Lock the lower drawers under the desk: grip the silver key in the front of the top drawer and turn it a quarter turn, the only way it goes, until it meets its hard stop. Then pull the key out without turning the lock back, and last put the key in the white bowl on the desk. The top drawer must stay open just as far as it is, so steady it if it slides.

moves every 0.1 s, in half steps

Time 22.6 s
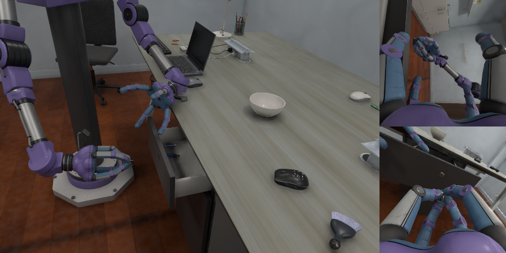C533 R447669442597514520514537408000t500488674i516498676m507503674r494508676 L458637485447509416548421462170t500610679i610500679m526420683r390500679

Lm492484499
Lm488481497
Lm484481496
L498498501506506499500m486485496
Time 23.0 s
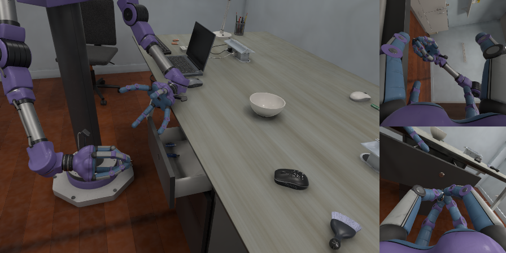C533 R447669442597514520514537408000t500488674i516498676m507503674r494508676 L458637485447508416547420463190t500610679i610500679m513400681r390500679

R499498498 L495498503515512498500m488490497
R497498499 L493498504522518499500m492495499
R495496498 L493502508529520498500
R495496498 L500504512532520496500
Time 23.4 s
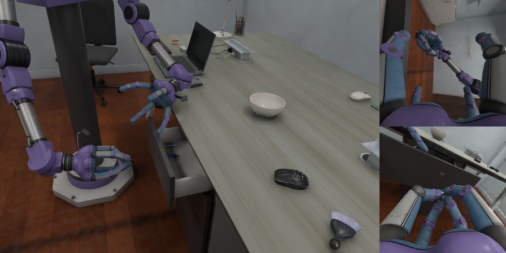C533 R447669442597514520514537408000t500488674i516498676m507503674r494508676 L457637486438520424541426447196t500610679i611505678m500390679r390500679

R495492498 L500506516535518497500
R495492498 L504506519535514497500
R494490497 L505502518530512497500i498493501
R492490498 L500500516518510499500i499497501
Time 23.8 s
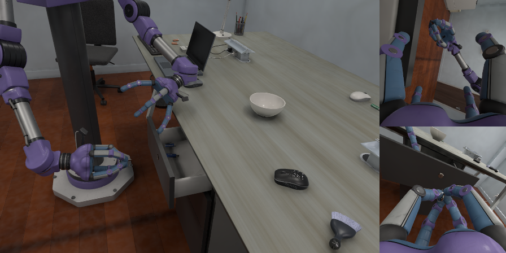C533 R445667441597514520514537408000t500488674i516498676m507503674r494508676 L458639490432539437532439428196t500610679i610500679m500390679r390500679

R492490498 L491498512505506504500i499500500
R492490498 L477500515496506509500i500502500
R494490497 L471500518491506512500
R492492498 L469500522489508513500
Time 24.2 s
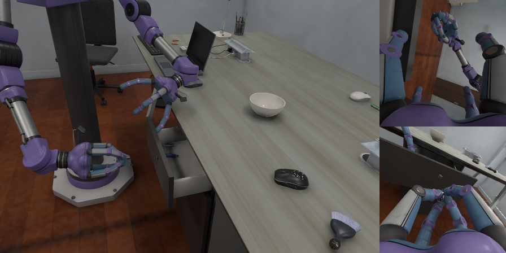C533 R444665441597515520514537408000t500488674i516498676m507503674r494508676 L455639493428535440531440427196t500610679i615502677m500390679r390500679

R490490499 L462498526490508515500i494498502
R492490498 L462498526490508515500i492498503
R495492498 L463498528490508515500
R495492498 L466498526490508515500i492497503
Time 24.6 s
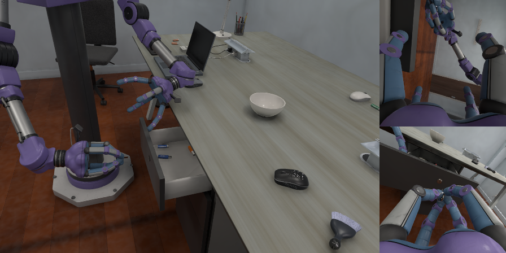C533 R442663440597515520514537408000t500488674i516498676m507503674r494508676 L448638498423525442533437429196t500610679i613501677m500390679r390500679

R496492497 L468500525492508514500i491497503
R496496497 L473500522492506511500i491497503
R497496499 L477500520494504510500i492498503
L484498516495504507500
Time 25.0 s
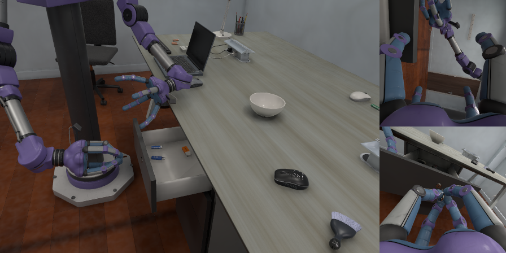C533 R441662440597514520514537408000t500488674i516498676m507503674r494508676 L443638503419516443535436432196t500610679i609499679m500390679r390500679

R497498499 L488498511497504506500
L491498505
hold
Li496499502
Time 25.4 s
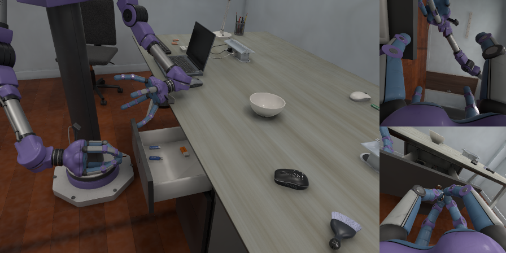C533 R441662440597514520514537408000t500488674i516498676m507503674r494508676 L441638504418513444536436432196t500610679i608499679m500390679r390500679

hold
Li497499502
R500496500497496499500 L501490502499502503500i497500501
R497486499493490499500 L508474502500504504500
R495472498488484502500 L524456502499504503500i497500501
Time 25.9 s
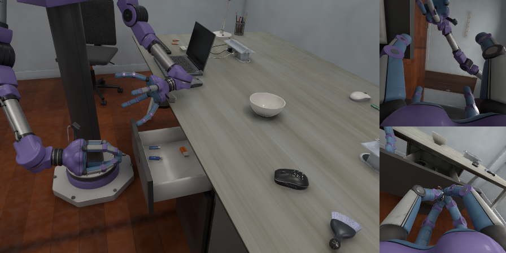C533 R441660440596515523517534408000t500488674i516498676m507503674r494508676 L442636504418512445536436432196t500610679i607499680m500390679r390500679

R496460500481478504500 L540442503497504495500i499500500
R499454503477474504500 L558442502498502485500i503501499
R506452503474472503500 L572452498501500477500i504501498
R511454508476472502500 L579462497501496472500t500489500i493501499m500511500r511500500
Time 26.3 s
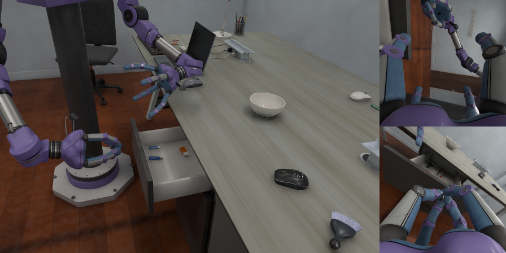C533 R441651441590523538534518408000t500488674i516498676m507503674r494508676 L456624504419523446527432432196t500609679i608500680m500390679r390500679

R520454512476472502500 L581470501502492471500t500488500i490500499m500512500r512500500
R527456515474472503500 L580476503504488470500t500489500i490500500r511500500
R533458518474474503500t500514491i473502482m493477481r527492480 L579478506506486469500t500493499i490500499m500510499r511500499
R539462521474474503500t500513492i475502483m493478483r525492481 L577482507507486471500t500495500i489500500m500510500r511500500
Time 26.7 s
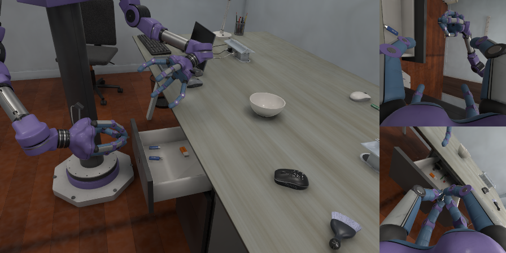C533 R446642445581533549551503414000t500488674i516498676m507503674r494508676 L473620505431541440517430431170t500595679i594500679m500406679r407500679

R545464523474474503500 L575486511508486473500t500495500i489500500m500511500r511500500
R551468526473476501500t500514491i473502482m493477481r527492480 L576488513508484473500t500494500i489500500m500511500r512500500
R553468530473476501500t500513492i475502484m493478483r525492482 L574490514507482471500t500493500i489500500m500511500r512500500
R556468531471476502500 L572494515505482472500t500492500i489500500m500511500r512500500
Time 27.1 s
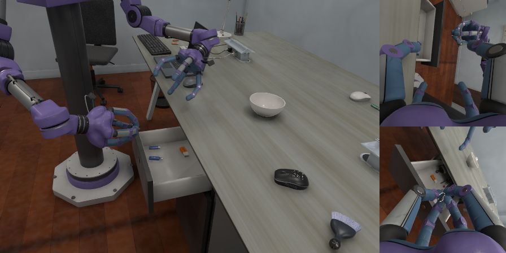C533 R457636451571544555566488426000t500488674i516498676m507503674r494508676 L489618507448556436511430429150t500588679i581500679m500419679r421500679

R558468530470476503500t500514491i473502482m493477481r527492480 L571496516506484474500t500492500i489500500m500511500r512500500
R559470531470478503500m493477482r526492480 L572496517508484473500t500491500i489500500m500511500r512500500
R560470533471478502500t500516490i471502480m493475479r528492477 L571496516507482471500t500491500i488500500m500511500r512500500
R561470535471478502500t500514491i473502482m493477481r527492479 L569498517507482471500t500491500i488500500m500512500r512500500
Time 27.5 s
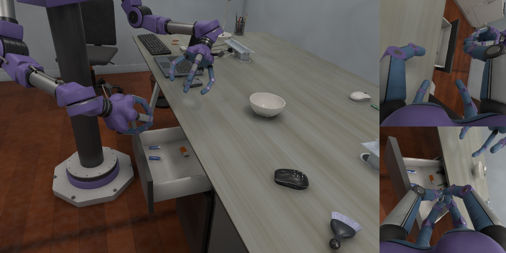C533 R469630457561557555577474442000t500488674i516498676m507503674r494508676 L505618511467568434506432427126t500577679i568500679m500431679r434500679

R562470537470480503500r527492480 L569498517508484473500t500491500i488500500m500512500r512500500
R562470537470480503500 L569498517507484471500t500488500i488500500m500512500r512500500
R562470537470480503500t500517489i470502479m493473478r530492476 L567498518507482471500t500488500i488500500m500512500r512500500
R560468538470480503500t500514491i473502482m493477481r527492479 L568500519507482471500t500488500i487500500m500513500r512500500
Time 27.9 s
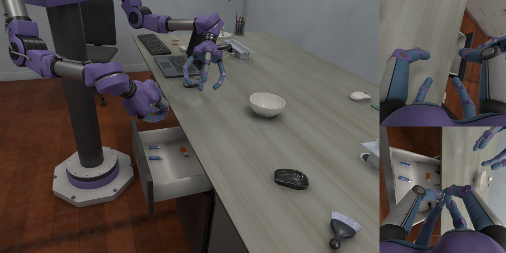C533 R481624465552570549585465460000t500488674i516498676m507503674r494508676 L520617514490575435502435424099t500563679i554500679m500445679r448500679

R561468539468480504500t500517489i470502479m493473478r530492476 L568500519507482471500t500488500i487500500m500513500r512500500
R561470539468480504500 L567500517508482473500t500488500i487500500m500513500r512500500
R560468542468482504500 L566500516508482473500t500488500i487500500m500513500r512500500
R558468543468482504500t500519487i466502475m493470474r533492472 L566500516507484471500t500488500i488500500m500513500r511500500
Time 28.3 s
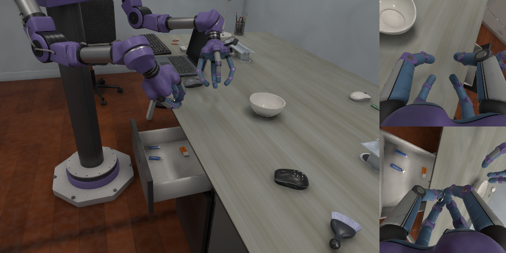C533 R493618473543581539590461481000t500488674i516498676m507503674r494508676 L535617518512579439499439421069t500549679i539500679m500460679r462500679

R558466543468482504500t500521486i465502473m493468472r535492470 L566502516507484471500t500488500i494500500m500506500r506500500
R557464541468482504500 L565504514507482471500t500487500i495500500m500506500r504500500
R557462544469482506500 L566504511507482471500t500498499i495500498m500505498r505500498
R555462545469482506500 L565506510504484470500t500490495i482500492m500519492r518500492
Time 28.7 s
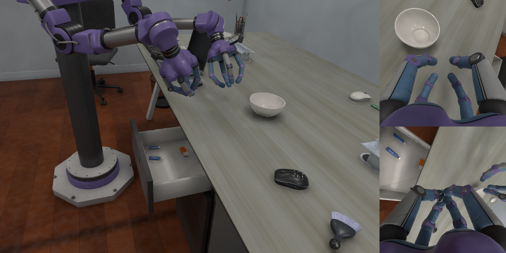C533 R505611481536590525593462503000t500488674i516498676m507503674r494508676 L550617521535576445496443418050t500538679i531500679m500468679r469500678

R553462546469482506500 L567506506504484470500t500497499i496500498m500505498r504500498
R548464544469482506500 L564508503504484470500t500488496i487500494m500513494r512500494
R543466540472484507500 L556504498501486474500t500484494i482500490m500518490r517500491
R535472533478488505500 L545506498499490478500t500502503i508500504m500491504r492500504
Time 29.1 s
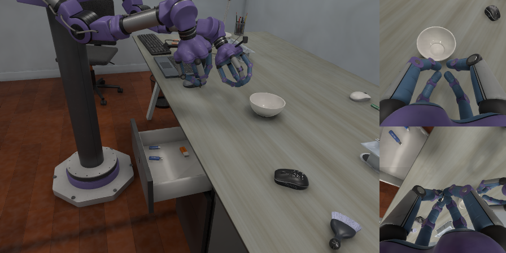C533 R515603489530595510593469522000t500488674i516498676m507503674r494508676 L564618522554569451494445416017t500523673i514500670m500486670r486500670

R525478525483492503500 L532506496499494482500t500506505
R514486517489494501500t500516489i470502479m493474478r530492476 L519506496500496488500
Rt500512492i475502484m493479483r524492482 L508502498m500492503
R501498502 Lt500501500r497500501
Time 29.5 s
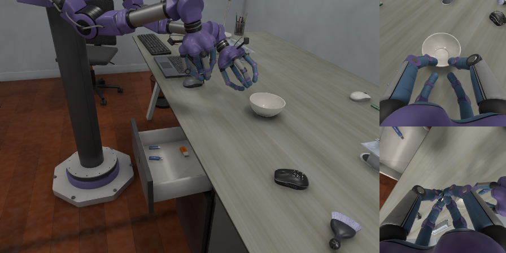C533 R517601492528596504592472527000t500488674i516498676m507503674r494508676 L568619522559565452492446416044t500532679i531500679m500468679r469500679

hold
Rt500513492 Li501500500
L501504497
L508518493499498498500
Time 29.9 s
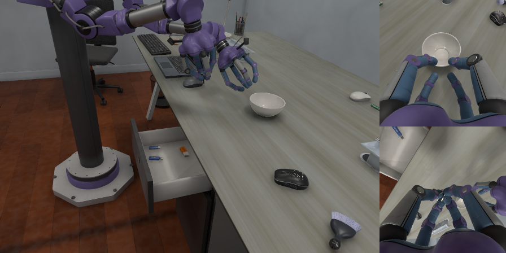C533 R517601492528596505592472527000t500488674i516498676m507503674r494508676 L568619521559565452492446416044t500532679i532500679m500468679r468500679

L516534491498496497500
L521546488497494495500
L522550486497494495500
L520548487
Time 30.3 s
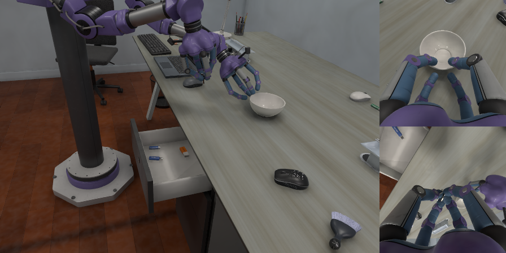C533 R517601492528596504592472527000t500488674i516498676m507503674r494508676 L572629518563562453493445417044t500532679i532500679m500468679r468500679

L516544488499498498500
L512534493
L507524496
L502512499
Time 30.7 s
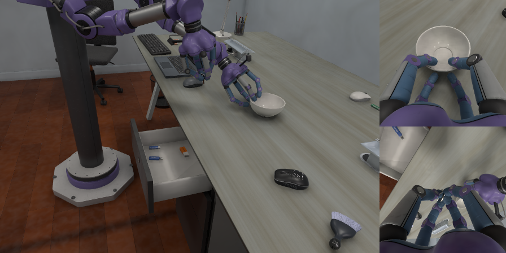C533 R517601492528596505592472527000t500488674i516498676m507503674r494508676 L574635517564561454493444417044t500532679i532500679m500468679r468500679

hold
hold
Lt500495500i495500500m500505500r505500500
Lt500488500i487500500m500512500r512500500
Lt500488500m500513500r512500500
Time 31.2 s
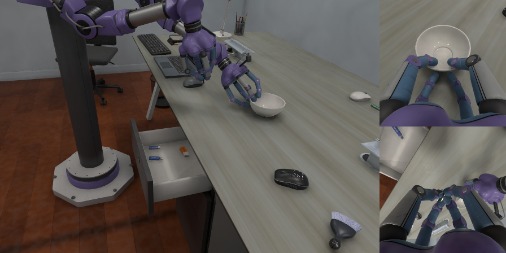C533 R517601492528596505592472527000t500488674i516498676m507503674r494508676 L574635517564562454494444417037t500528679i528500679m500472679r472500679

Lt500495499i496500499m500503499r503500499
Lt500494497i493500496m500508496r508500496
Lt500493496i491500495m500509495r510500495
Lt500495499i494500498m500507498r507500498
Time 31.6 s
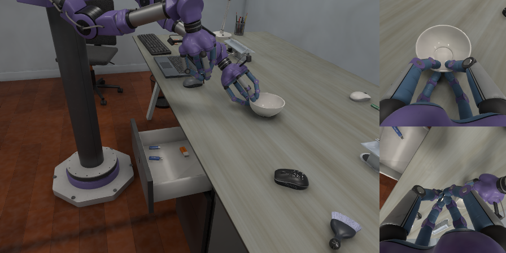C533 R517601492528596505592472527000t500488674i516498676m507503674r494508676 L574635517564562454494444417020t500520678i519500677m500480677r480500677

Lt500496499i496499499
Li497499499m501506497r506502497
Lt500496497i496499498m501507496r507502496
Lt500495498i495499498m501509496r509503496
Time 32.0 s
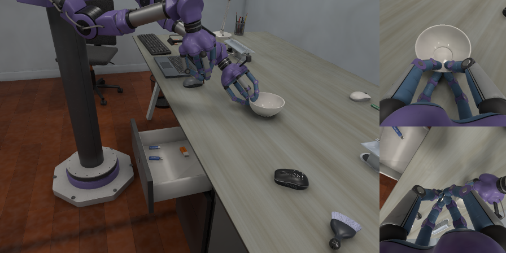C533 R517601492528596505592472527000t500488674i516498676m507503674r494508676 L574635517563562454494444417018t500519678i517501677m499482678r481499678

Lt500495497i494498497m501509495r510503495
L498498501t500497499i497498499m501506497r507503497
L492498502499502498500
R500500500 L481496506499506498500i498498499
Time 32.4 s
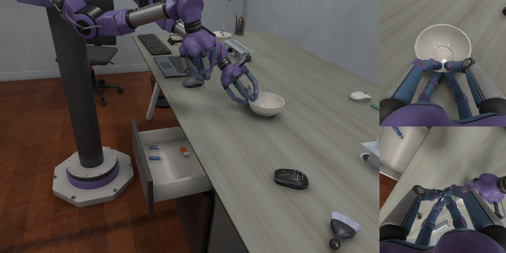C533 R517601492528596505592472527000t500488674i516498676m507503674r494508676 L574636517563562454494445417017t500518677i516501677m499482677r481499678

L465496511499508498500r507504497
R501502502 L451498516497512499500
R504504503 L442498519497514499500
R509508504 L438496521499516498500t500496498i496497498m501507496r508505495
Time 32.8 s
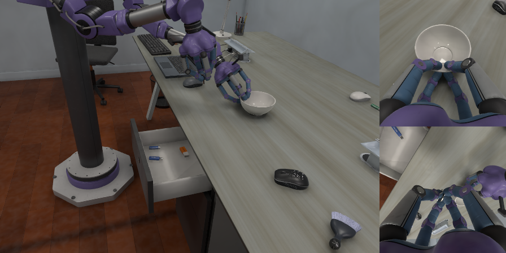C533 R518602492528596505592472527000t500488674i516498676m507503674r494508676 L564635521559562449487444418017t500518678i516501677m499482677r481499678

R513512507 L434496521499516498500t500495498i495497498m501508496r509505495
R517516514 L432498522499516498500t500494497i494497497m502510495r511505494
R521520518502502499500 L432498522497516499500
R524526519 L433498519497516499500
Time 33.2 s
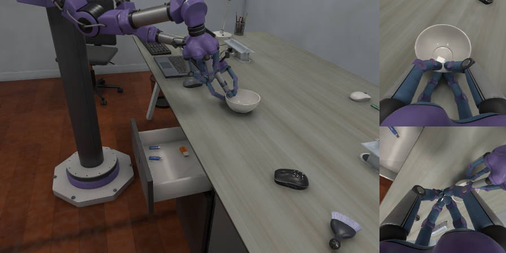C533 R521605495528596505592472526000t500488674i516498676m507503674r494508676 L549635525553563443478445420016t500518677i516501677m499482677r481499678

R524528519t500514491i473502482m493477481r527492479 L435498518497516499500t500496498i495497497
R524528519t500517489i470502479m493473478r530492476 L435498518497516499500
R522526520501500497500t500520487i466502475m493470474r534492472 L439498518497516499500
R519524517t500521486i465502473m493468472r535492470 L444498515497516499500
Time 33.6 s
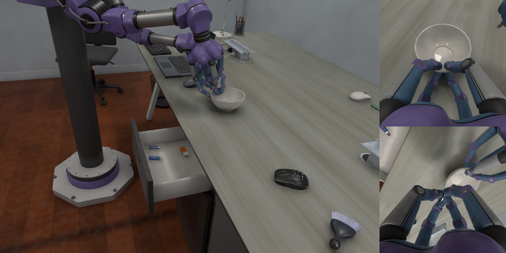C533 R526611499528596506592471526000t500488674i516498676m507503674r494508676 L535635529546562437469445423016t500517677i516501676m499482677r481499678

R517520514 L451498514497514499500i495496498r511506494
R513516511t500519487i467502475m493470474r533492472 L461498513499510498500
R508512509t500514492i474502483m493477482r526492480 L473500508499508498500
R506508506t500512492i476502484m493479483r525492481 L484498504
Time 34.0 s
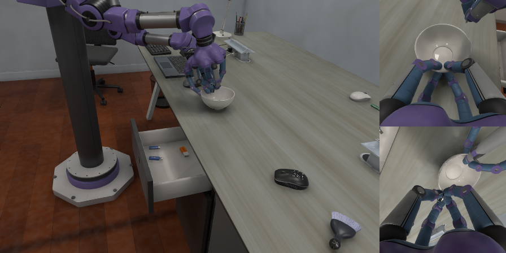C533 R529615501529596506592471526000t500488674i516498676m507503674r494508676 L527635532542562434463445425016t500517677i516500677m499482677r481499678

L492500502498502501500t499497499i497496499m502508496r509506495
Rt500513492i475502484 Lt499496498i496496498m502509495r511507494
Lt499496498i496496497m502510495
Lt499495498i495496497
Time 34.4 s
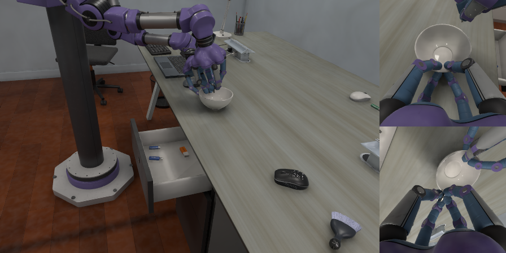C533 R529615501529596506592471526000t500488674i516498676m507503674r494508676 L525635532541562433462445426016t500518677i516500677m499482677r481499678

Lt499496498
R501502502497488499500
R505506504492472498500
R508512509488456495500
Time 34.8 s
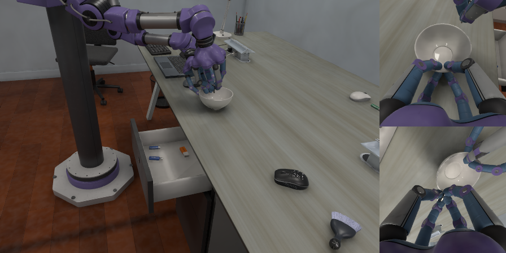C533 R530616502529595506589471535000t500488674i516498676m507503674r494508676 L526635532541562433462445426015t500518677i516500677m499483677r481499678

R512516516485444494500t500516490i472502481m493475480r529492478
R516524521483436494500t500518488i468502477m493472476r532492474
R518530524482434492500t500521485i465502473m493468472r535492470
R517534527482436489500 Lt499496498i496495498
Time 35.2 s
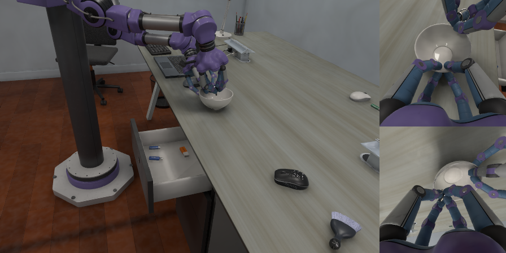C533 R533620505530595508568473568000t500488674i516498676m507503674r494508676 L526635532541562433463445426015t500518677i516500677m499483677r481499678

R519536530482438489500
R518538531484444488500t500520486
R516536528484452488500 Lt499496498
R511534524488464491500 Lt499496498
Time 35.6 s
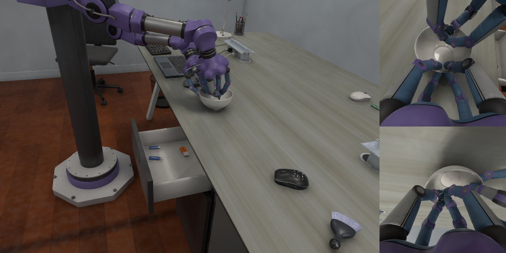C533 R537628512534594510527480594000t500488674i516498676m507503674r494508676 L526635532541562433463445426015t500518677i516500677m499483677r481499678

R510528522492474493500 Lt499496498
R507520517495484496500 Lt499496498m503510495
R503516514498492497500t500517489i471502480m496474478r529495477 Lt499496498i497495498r512506493
Rt500506497i488501494m498489493r512497493 Lt498496498
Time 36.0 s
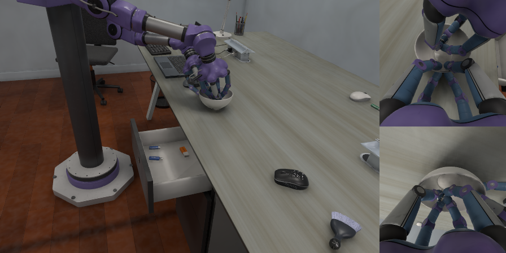C533 R538633516536593511514483598000t500488674i516498676m507503674r494509676 L526635532541562433463445426015t500517677i516500677m499483678r481499678

R499504503t500499500i501500500m500501500r499500500 Lt498496498
Rt500497500i503500500m500503500r497500500 Lt498496498
Rt500496499i504500499m499504499r496499499 Lt498496498
Rt500497500i499500499 Lt498496498
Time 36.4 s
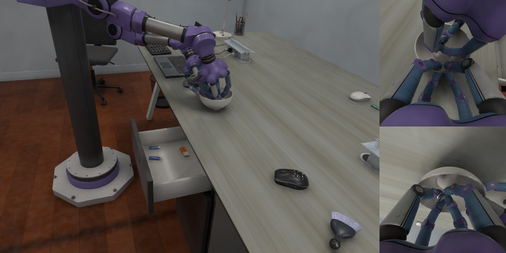C533 R538633516536593511514483598001t500485674i520498677m507505674r490509676 L526635532541562433462445426015t500517677i516500677m499483678r481499678

Ri497500499m500503500 Lt498497498
Rt500498501i497500500m499507502r495498501 Lt498497498
Lt498497498
Lt499497498
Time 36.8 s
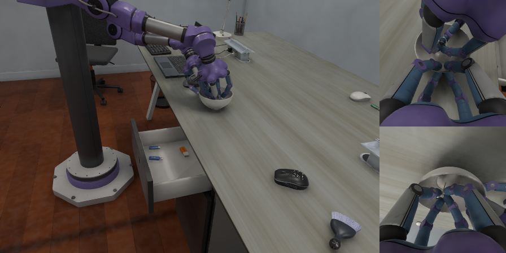C533 R538633516536593511514483598007t500483675i520498677m506510675r487508676 L526635532541562433462445426015t500517677i516500677m499483678r482499678

Rt500499502i501501501m498508502r494497501 Lt499497498
Rt500497503i503502502m496509503r494495502 Lt499497498
Rt500496503i504502502m496508503r494495502 Lt499497498
Rm497506502r496496501 Lt499497499
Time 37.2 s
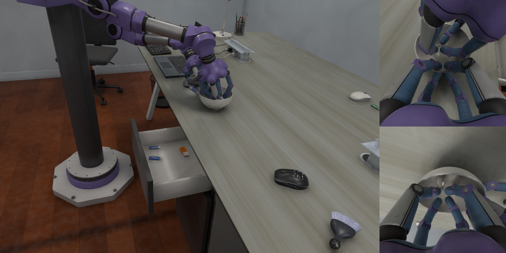C533 R538633516536593511514483598020t500480678i521500678m502520678r480503678 L526635532541562433462445426015t500518676i516500677m499483677r482500678

R502496499t500498501m498503501 Lt499497499
R503486501502500499500 Lt499497499
R502474499503500498500m499501500 Lt499496498
R496464497506500499500t500499500i501500500 Lt499496498m503510494
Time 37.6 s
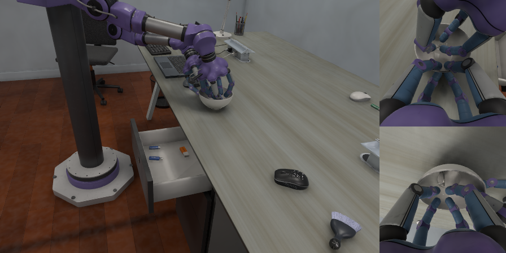C533 R539630516537592512514482597025t500478678i522500678m501522679r478501678 L526635532541562433462445426015t500518677i516500677m499483677r482500678

R490454490506500499500r499499500 Lt499496498
R483448478505500497500 Lt499497498
R474446469t500496500i504500500m500504500r495499500 L503498498t499497498
R466448464502498499500 L510498497499498498500t499497499
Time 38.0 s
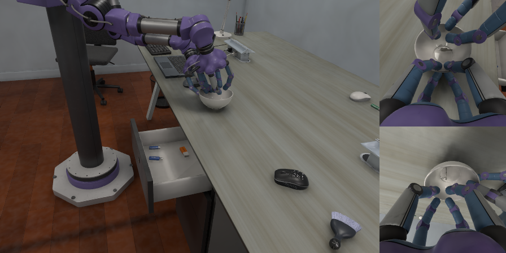C533 R536621513538591515513479597026t500477678i523500678m500523679r477500678 L526635532541562433462445426015t500518677i516500677m499483677r482500678

R460452453t500491500i509500500m500509500r491500500 L520498495499494498500t499497499
R450458436497502499500r493500501 L532498491497492499500t499497499
R445464423496504500500t500490501i510500501m500510501r490500501 L545498486497490499500t499496498
R441468419494504501500 L555498483499486498500t499496498
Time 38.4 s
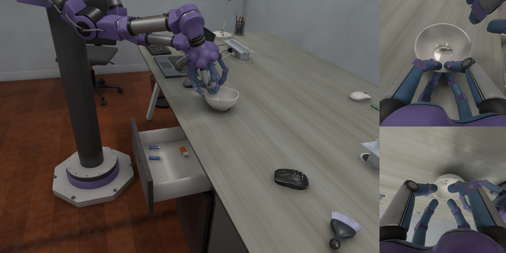C533 R525611500539591513514480597045t500467679i532500678m500532679r468500679 L532635530544562435466444424015t500518677i516500677m499483677r482500678

R441472419492502502500t500493500i508500500m500508500r493500500 L561498482500484500500t499496498
R440476426490502503500i505500500 L564498480500484500500t499497498
R449480437490502503500r497500500 L567496481499482498500t499497498
R455482447492502502500 L566498479499482498500t499497499
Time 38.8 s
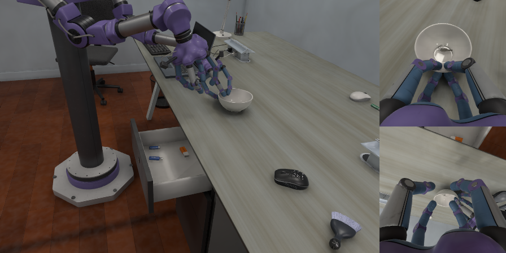C533 R514605485539592507516486598059t500460679i539500679m500539679r461500679 L546635526551562440475444421015t500518677i516500676m499483677r482500678

R462486457492502502500 L568496478499482498500t499497499
R469488469 L568498478501482497500t499497499
R478492480497500502500 L566498479501484497500t499496498
R485494485 L563498478499484498500t499496498
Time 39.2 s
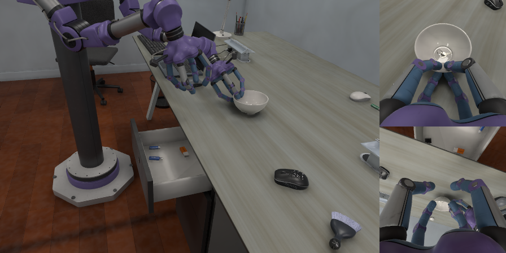C533 R507603478538592502517491598060t500460679i539500679m500540679r461500679 L561636521558562447484444418015t500518677i516500676m499483677r482500678

R494496494498500501500 L558496481499486498500t499496498
L550498483499488498500t499497498
L541498486499490498500t499497498
R500500500 L527498492500492500500t499497498
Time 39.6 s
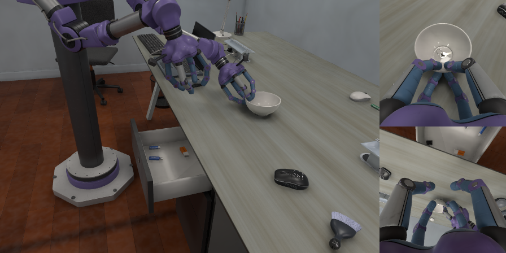C533 R506602477538593502517491598060t500460679i539500679m500540679r461500679 L572635518562562452492444418015t500518677i516500676m499483677r482500677

L516496496t499497499
Lt499497499
Lt499497499
Lt499498499i498496499m503508495r510505494
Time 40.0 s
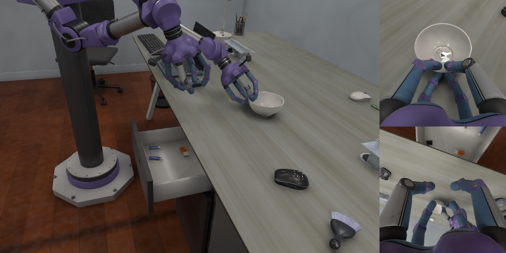C533 R506602477538593502517491598060t500460679i539500679m500540679r461500679 L574635517563562453493444417015t500518677i516500676m499483677r482500678

Lt499497499i497496499m503509495r511505494
Lt499497499i497497499m503508496r509504495
L500500500t500499499i499499499m501503498r504502498
L500502500t500501500i501500500m500499500r499500500
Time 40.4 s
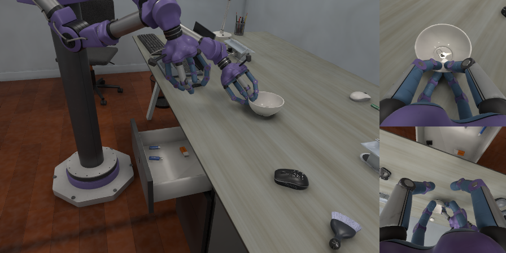C533 R506602477538593502517491598060t500460679i539500679m500540679r461500679 L574635517563562453493444417016t500518677i516501677m499483677r481499678

Lt500503500i503499500m500497500r497501500
Lt500505500i505499500m500495500r495501500
L498492501t500512500i514499501m502486501r488501500
L497482502t500514501m502485501r486501501
